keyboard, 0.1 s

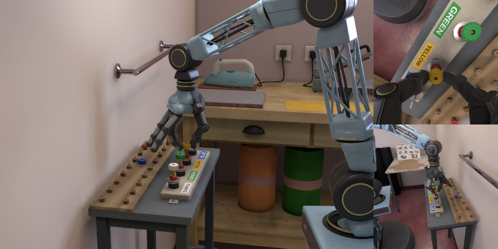R -1 525 1562, 0 100 0, -94 0 -35, 21, tips 0 -23 175, 30 116 164, 0 21 178, -30 113 167. Camera 607, 0 28 96, 100 0 0

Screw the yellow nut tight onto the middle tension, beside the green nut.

> e5 x15 index 0 -3 1 ring 0 -1 1
